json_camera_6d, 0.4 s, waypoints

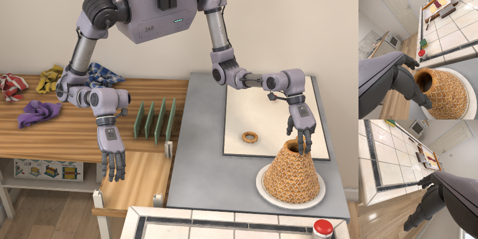R -220 154 1499, -22 87 44, 53 49 -70, 96, tips 15 -12 123, 26 105 124, 5 106 125, -16 106 122, -40 102 103. L 417 78 1639, 3 81 59, -29 -55 78, 96, tips 15 8 124, 26 -102 125, 5 -104 125, -11 -40 66, -27 -37 60. Base. Camera 1253, -3 -81 -59
{"right": {"position": [-0.220, 0.154, 1.499], "rotation": [0.820, -0.079, 0.566, 0.528, 0.486, -0.696], "gripper": 0.096, "thumb": [0.015, -0.012, 0.123], "index": [0.026, 0.105, 0.124], "middle": [0.005, 0.106, 0.125], "ring": [-0.016, 0.106, 0.122], "little": [-0.040, 0.102, 0.103]}, "left": {"position": [0.417, 0.078, 1.639], "rotation": [-0.957, 0.194, -0.215, -0.288, -0.554, 0.781], "gripper": 0.096, "thumb": [0.015, 0.008, 0.124], "index": [0.026, -0.102, 0.125], "middle": [0.005, -0.104, 0.125], "ring": [-0.011, -0.040, 0.066], "little": [-0.027, -0.037, 0.060]}, "base": [0.000, 0.000, 0.000]}

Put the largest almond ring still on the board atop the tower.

{"right": {"position": [-0.220, 0.154, 1.500], "rotation": [0.820, -0.079, 0.566, 0.528, 0.486, -0.696], "gripper": 0.096, "thumb": [0.015, -0.012, 0.123], "index": [0.026, 0.105, 0.124], "middle": [0.005, 0.106, 0.125], "ring": [-0.016, 0.106, 0.122], "little": [-0.040, 0.102, 0.103]}, "left": {"position": [0.437, 0.032, 1.676], "rotation": [-0.894, 0.280, -0.350, -0.448, -0.514, 0.731], "gripper": 0.089, "thumb": [0.015, 0.001, 0.126], "index": [0.026, -0.099, 0.127], "middle": [0.005, -0.101, 0.126], "ring": [-0.011, -0.040, 0.065], "little": [-0.027, -0.038, 0.058]}, "base": [0.000, 0.000, 0.000]}
